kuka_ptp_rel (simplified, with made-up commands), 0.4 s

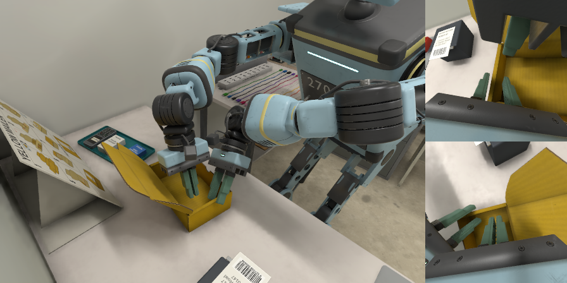R joints 114 -2 -95 42 108 -72 -53, 632 53 901, -2 34 -94, 100 7 0, 4. L joints 123 5 -120 93 57 -87 93, 573 73 866, 59 40 -70, 9 -90 -44, 30. Torso joints 407. Base. Camera 817 441 1380, -42 -68 -60, -86 51 3

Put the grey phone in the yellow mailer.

R: PTP_REL {A1 3.78, A2 18.89, A3 -2.83, A4 19.80, A5 1.39, A6 1.08, A7 3.13}
R: GRIP(7.1)
L: PTP_REL {A1 6.53, A2 7.63, A3 5.23, A4 8.59, A5 8.37, A6 0.81, A7 -2.71}
L: GRIP(40.7)
SET_torso({t1 -1.1})
